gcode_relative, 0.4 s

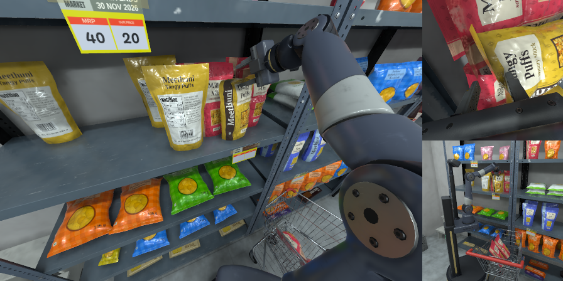R 564 192 1495, 59 66 -46, -30 -35 -89, 49. Base. Head 13 38. Camera 25 174 1616, 77 18 -61, 23 -97 0

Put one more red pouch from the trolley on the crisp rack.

G91 G1 X1.3 Y2.4 Z10.1 A0.8 B-0.5 C0.0 S69.5
